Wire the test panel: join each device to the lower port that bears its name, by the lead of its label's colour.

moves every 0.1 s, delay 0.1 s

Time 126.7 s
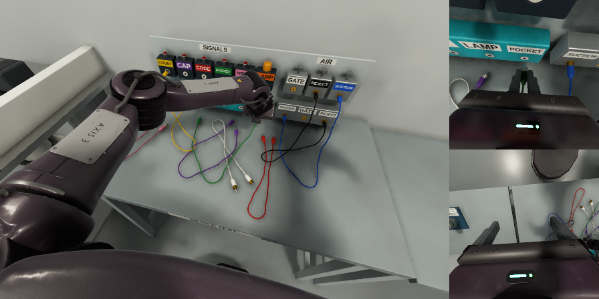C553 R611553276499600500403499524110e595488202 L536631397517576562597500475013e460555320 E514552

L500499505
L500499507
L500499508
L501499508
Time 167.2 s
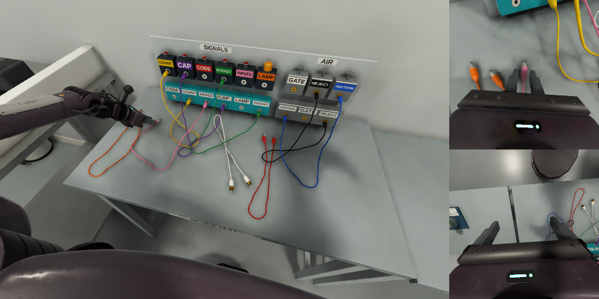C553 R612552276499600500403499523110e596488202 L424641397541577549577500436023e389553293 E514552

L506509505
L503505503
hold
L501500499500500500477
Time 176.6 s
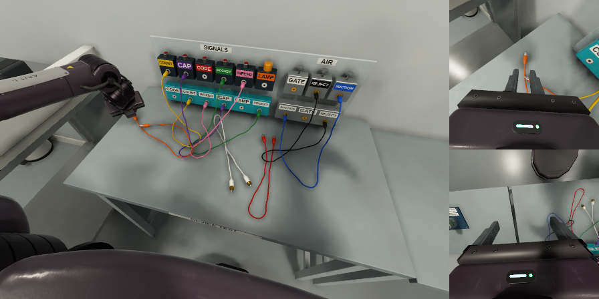C553 R612552277499600500403499523110e596488202 L407622391467577554585500553023e389545293 E514552

L493518513
L497508506
hold
hold
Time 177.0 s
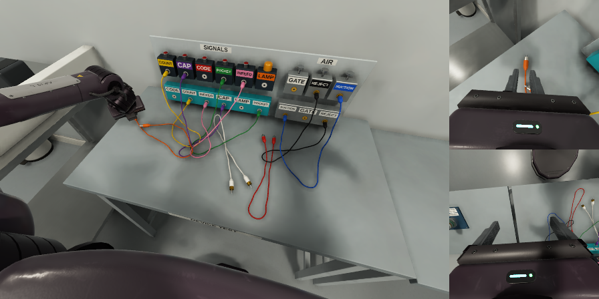C553 R612552276499600500403499524110e596488202 L403630396467577554585500552023e392548296 E514552

hold
hold
hold
L502499499
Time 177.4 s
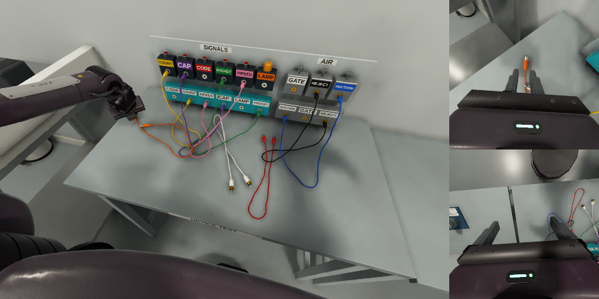C553 R612552276499600500403499524110e596488202 L404630396467577555585500552023e392548297 E514552

L503499499
hold
hold
L500500500
L498505504
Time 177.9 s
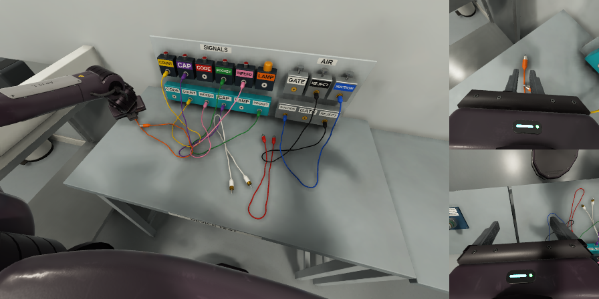C553 R612552276499600500403499524110e596488202 L404630396467577555585500552023e393548297 E514552

L495512509
L492518513
L491520515500500501500
L493518513
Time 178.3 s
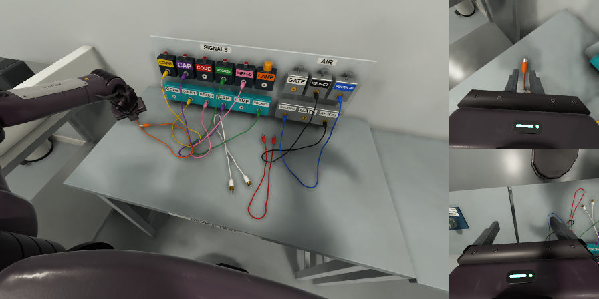C553 R612552276499600500403499524110e596488202 L402635401467577555585500552023e395550300 E514552

L495513509
L495509506
L496507505
L498504503
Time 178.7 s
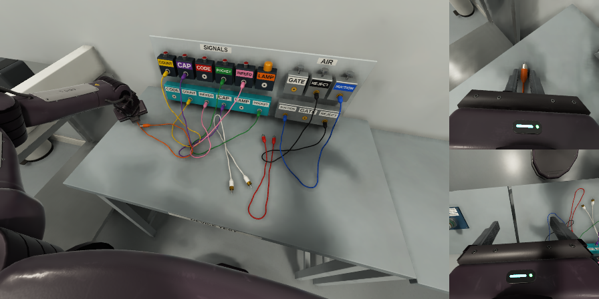C553 R612552276499600500403499524110e596488202 L399642406466577554585500552023e400553304 E514552

hold
hold
L500499499501500500477
hold
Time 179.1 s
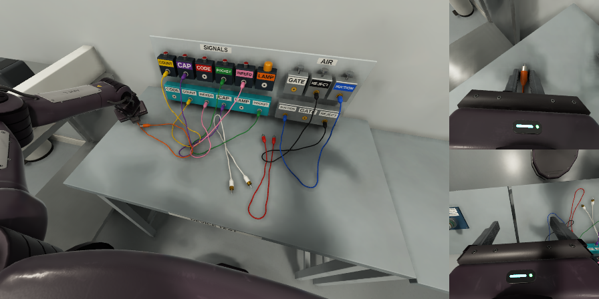C553 R612552276499600500403499524110e596488202 L399643407466577555585500552023e401554305 E514552

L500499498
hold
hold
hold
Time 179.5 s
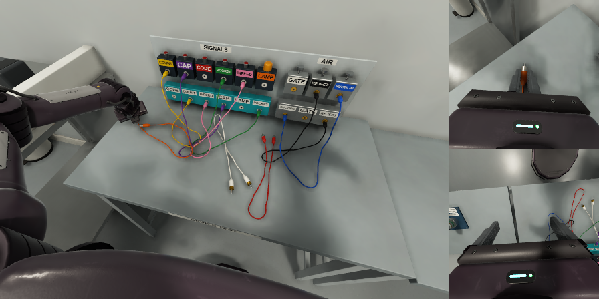C553 R612552276499600500403499524110e596488202 L398643407466576555585500553013e401554305 E514552

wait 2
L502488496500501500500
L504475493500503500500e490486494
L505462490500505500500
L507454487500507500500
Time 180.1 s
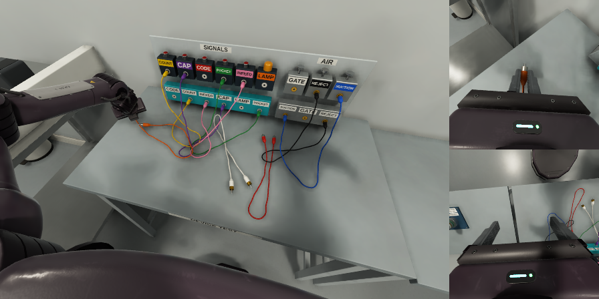C553 R612552276499600500403499524110e596488201 L400634404469576557587500549015e396549300 E514552

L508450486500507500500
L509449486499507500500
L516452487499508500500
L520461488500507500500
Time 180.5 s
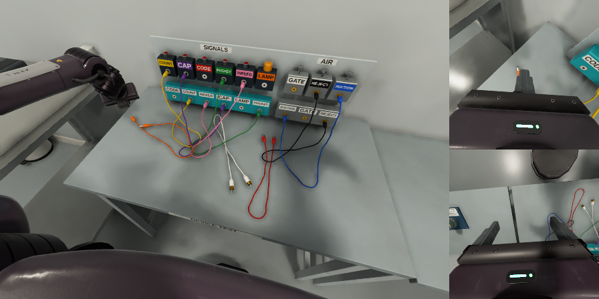C553 R612552276499600500403499524110e596488202 L405612399476577560593500538000e389544292 E514552

L512479493500504500500
L503494498
hold
L500501499500499500523
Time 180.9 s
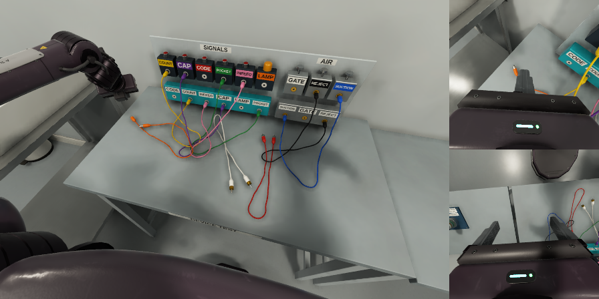C553 R612552277499600500403499524110e596488202 L408607397478577560594500535000e387543290 E514552

L499507498500496500500
L498514497500493500500
L496524496500489500500
L494531496500486500500
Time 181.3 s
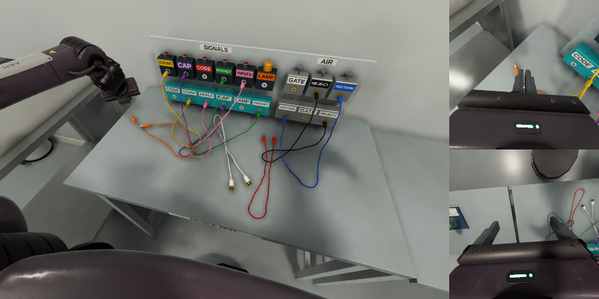C553 R612552276499600500403499524110e596488202 L407612397473577558591500542010e389544292 E514552

L494533497500485500500
L495530497500485500500
L496524496500488500500
L498516497501492500500
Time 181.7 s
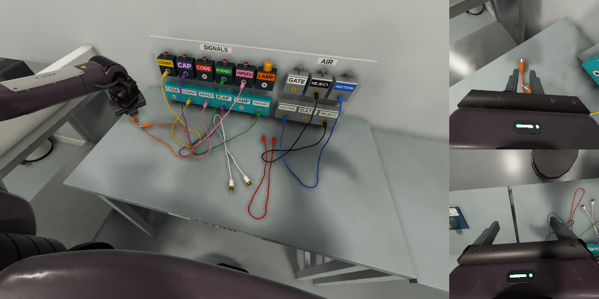C553 R612552276499600500403499524110e596488202 L404627395460577550578500562023e396548300 E514552

L499507497501496500500
hold
hold
hold
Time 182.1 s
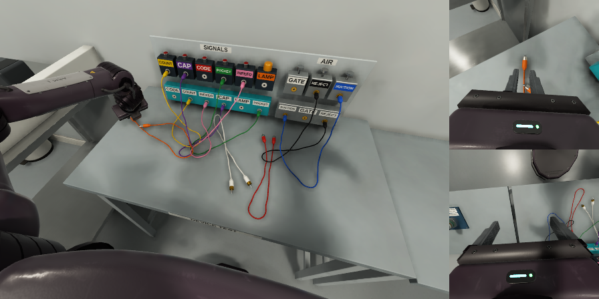C553 R612552276499600500403499524110e596488202 L404630395458577549576500565023e396549301 E514552

L496506504
L493513510
L490519512499499500500
L490520513
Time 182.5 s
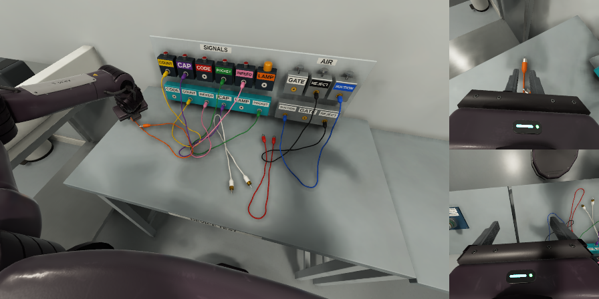C553 R612552276499600500403499524110e596488202 L401635399458577548575500566023e399551304 E514552

L491517511
L492512508e510505508
L494509506e509504507
L495508505e508505506
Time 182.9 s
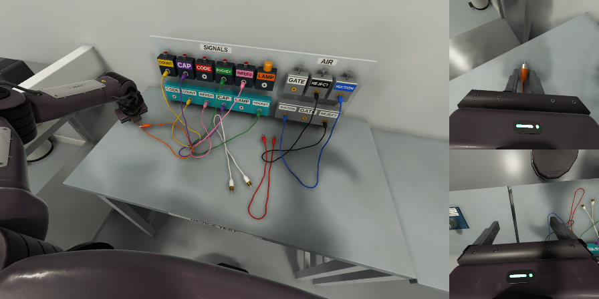C553 R612552276499600500403499523110e596488202 L398641403458577548575500566023e403553306 E514552

hold
L499500500
hold
L500499498500500500477
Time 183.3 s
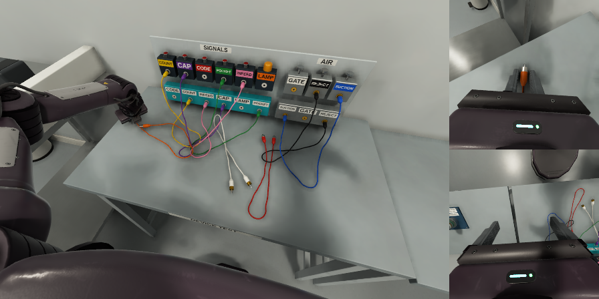C553 R612553276499600500403499523110e596488202 L397643405458577548575500566023e404555307 E514552

hold
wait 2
L501499499
hold
hold
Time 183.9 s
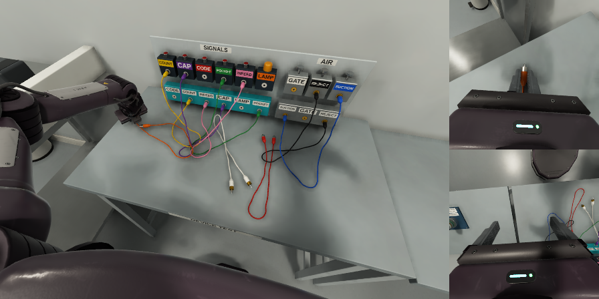C553 R612553276499600500403499524110e596488202 L397643404458577548575500566013e404555307 E514552

hold
L503488497500502500500
L505475494500505500500
L506462491501506500500
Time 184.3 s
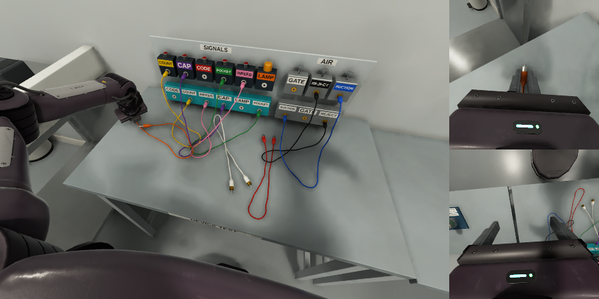C553 R612553276499600500403499524110e596488201 L398638403460577549578500563013e401552305 E514552

L508454488500508500500
L510450487500509500500
L512450488500509500500
L518453488500509500500
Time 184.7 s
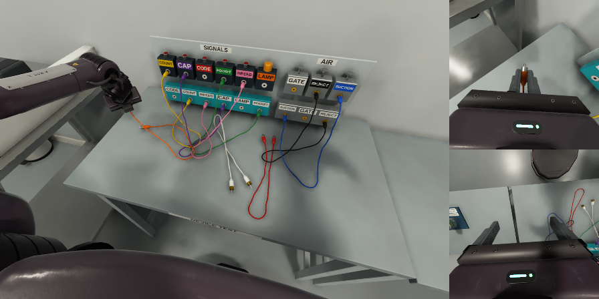C553 R612553276499600500403499524110e596488202 L402620399466577554584500554013e394546298 E514552

L527458489500510500500e494488491
L538470490500511500500e501488500
L546481491499510500500
L550490493499510500500
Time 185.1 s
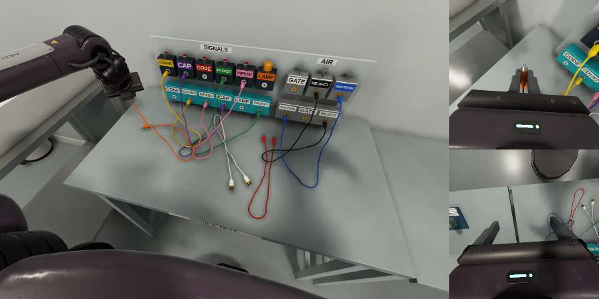C553 R612552277499600500403499524110e596488202 L418604395476577559592500538013e391540294 E514552

L552494494500510500500
L552495493500509500500
L552495493500509500500
L552495493500509500500
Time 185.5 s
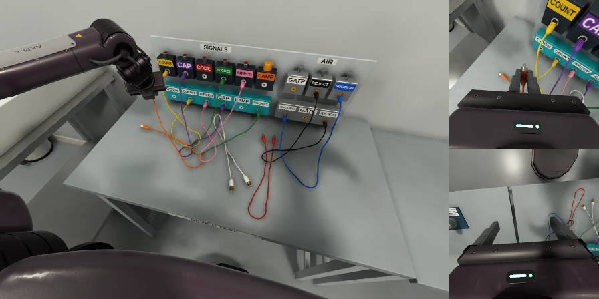C553 R612552276499600500403499524110e596488202 L441601392484577562597500524013e397538300 E514552

L552495493500510500500e521491516
L552495493500510499500
L552495493500509499500
L552496493500509500500
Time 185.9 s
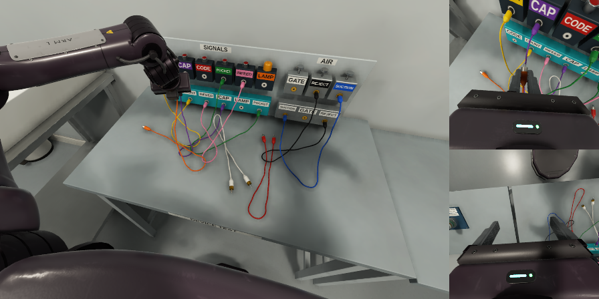C553 R612552276499600500403499524110e595488202 L464600390494577564599500510013e406535307 E514552

L551495494500510500500
L551495493500510500500
L551495493501509499500e530493513
L551495493501509499500
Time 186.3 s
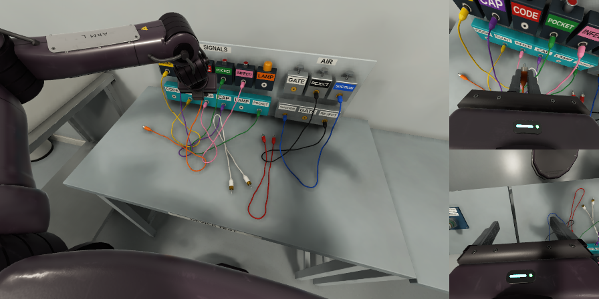C553 R612552276499600500403499524110e595488202 L487598387503577564600500496013e418533313 E514552

L551495493500510500500
L551496494500510500500
L550497496500509500500
L546503505500508499500
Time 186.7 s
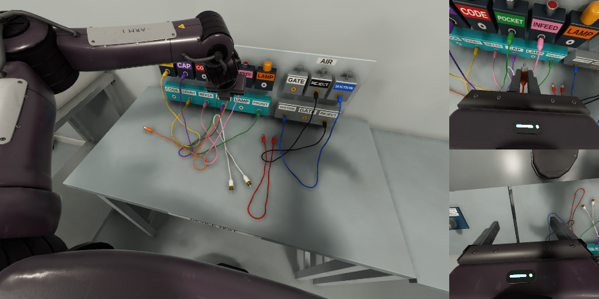C553 R612552276499600500403499524110e595488202 L510597385512577563598500481013e433532318 E514552

L539512517500506499500
L525523527500503500500
L513533531
L504542523501501499500
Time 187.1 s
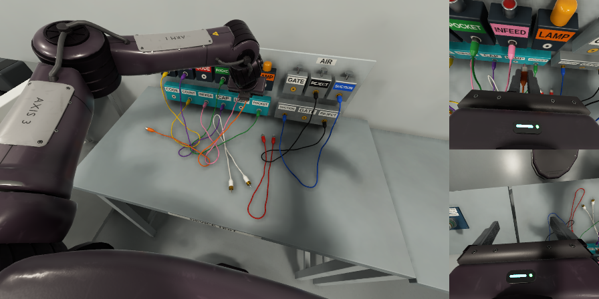C553 R612553276499600500403499524110e595488202 L523606396516577561597500475013e446538320 E514552

L499548511e511524504
L496547504
L495543501
L488531503
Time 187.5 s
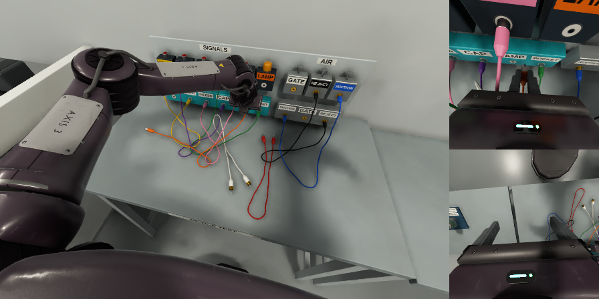C553 R611553276499600500403499524110e595488201 L524627399517577562597499475013e450548321 E514552

L481516506
L478507507
L480503506
L488500503
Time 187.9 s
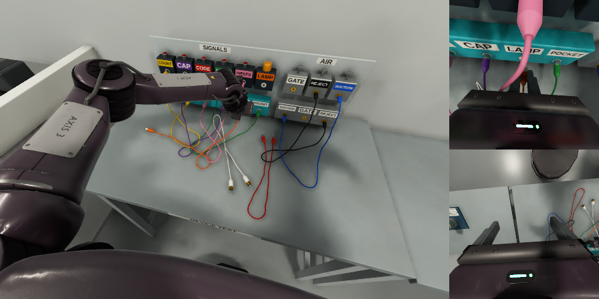C553 R611553276499600500403499524110e595488201 L516632402517577562597499475013e445551321 E514552

hold
hold
L504500501
L506500502
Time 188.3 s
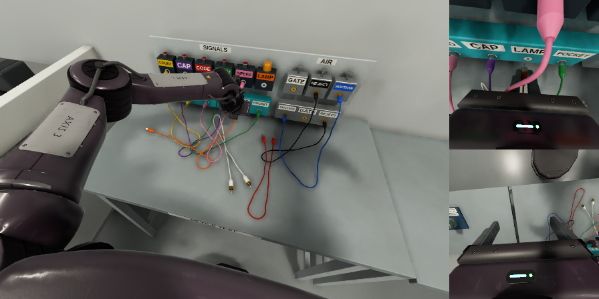C553 R612553276499600500403499524110e595488202 L516632403517577562597499475013e445551321 E514552

L505499503500500501500
L502499504
L501499505
L500499507
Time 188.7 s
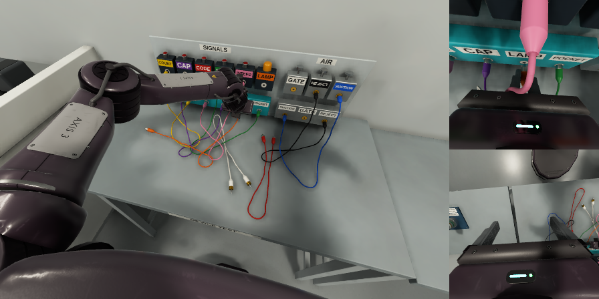C553 R612553276499600500403499524110e595488202 L517633405516577562597501475013e449551321 E514552

L501499508
L502499510
L503499514501500499500
L504499518
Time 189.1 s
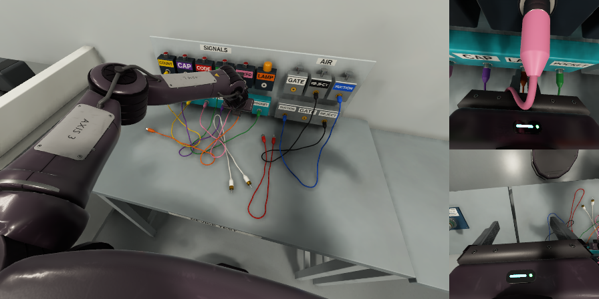C553 R612553276499600501403499524110e596488203 L519633408516578561597500475013e452552322 E514552

L503498517
L502498515
L500499507
L498498498
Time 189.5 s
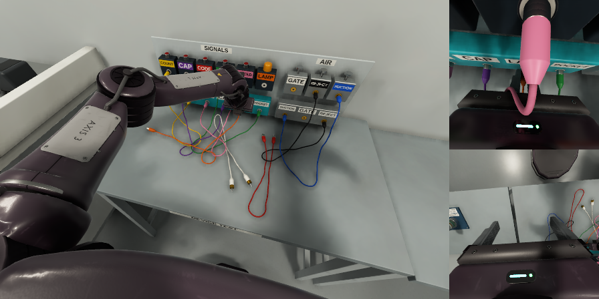C552 R612553277499600500403499524110e596488204 L519633409515578561597501475013e453553323 E514552

L499498497
L499498497
hold
hold
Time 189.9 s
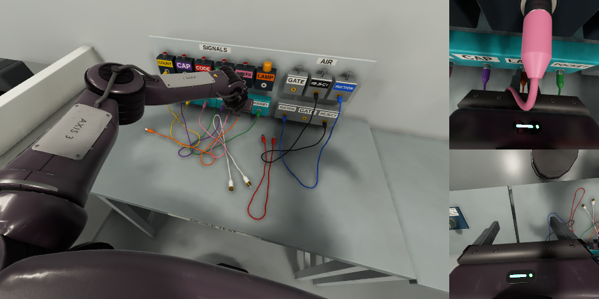C553 R612553276499600500403499524110e595488202 L518633407516577562597500475013e450552321 E514552

L500498498500500500510
hold
hold
L499498497
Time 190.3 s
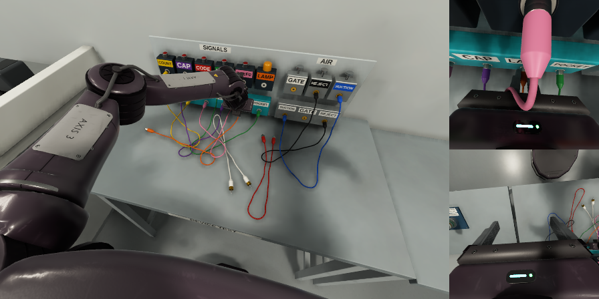C553 R612553276499600500403499524110e595488201 L518633407516577562597500475013e450552321 E514552

hold
hold
L498498499
L497491492
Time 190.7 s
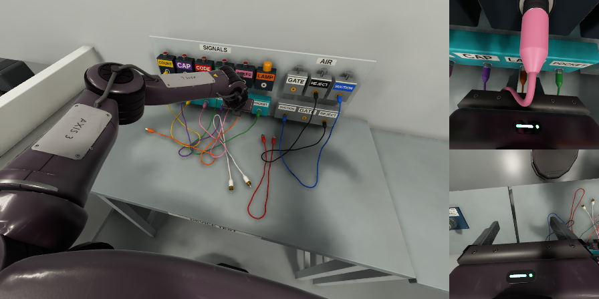C553 R612553276499600500403499524110e595488202 L518632407516577562597500475023e450552321 E514552

L494482484
L491475473e479480499
L489472464
L489471459
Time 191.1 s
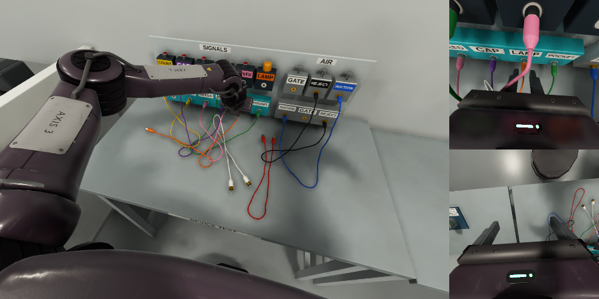C553 R612553276499600500403499524110e595488201 L515623396516577562597500475023e440544321 E514552

L488471458500500500500
L487471458
L486472459500498500500
L479476466499493500500
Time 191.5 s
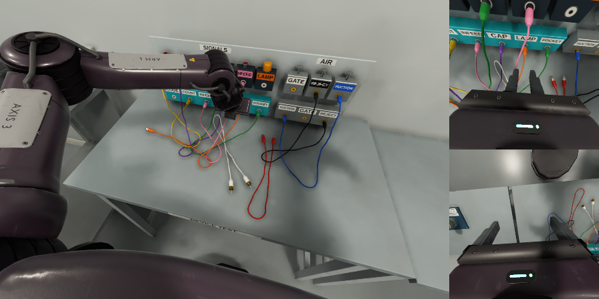C553 R612553276499600500403499524110e595488202 L511611380516576563597500475023e431539319 E514552

L472483474499487500500
L470491485500483501500e500491498
L470497495500482501500e506488499
L471502499499482500500e508487499
